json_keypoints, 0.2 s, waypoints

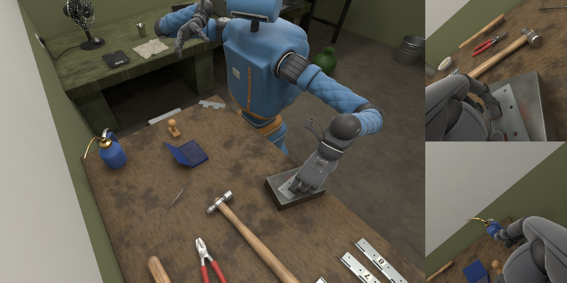R 434 -12 263, 31 91 -27, 92 -36 -18, 96, tips 17 -13 122, 29 106 123, 6 107 125, -18 107 121. L 444 612 52, 0 0 -100, -97 -23 0, 9, tips 17 -28 108, 25 -62 110, 6 -45 63, -13 -42 57. Camera 842 752 675, -34 -55 -76, -82 57 -4
{"right": {"points": [396.9, -121.1, 295.2, 380.5, 9.3, 273.0, 486.8, -32.4, 252.6], "thumb": [16.9, -12.7, 121.9], "index": [29.1, 106.0, 123.5], "middle": [5.6, 107.0, 124.6], "ring": [-18.0, 106.8, 121.1]}, "left": {"points": [444.3, 611.5, 171.5, 430.1, 608.7, 51.5, 458.1, 615.3, 51.5], "thumb": [17.1, -27.9, 108.0], "index": [25.3, -61.5, 109.7], "middle": [5.6, -44.8, 63.3], "ring": [-13.5, -42.2, 56.9]}}

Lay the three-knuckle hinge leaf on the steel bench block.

{"left": {"points": [444.3, 611.4, 171.7, 434.4, 609.6, 51.7, 453.8, 614.2, 51.7], "thumb": [17.1, -30.9, 107.0], "index": [24.7, -58.5, 108.7], "middle": [5.6, -44.8, 63.2], "ring": [-13.3, -41.5, 57.6]}}
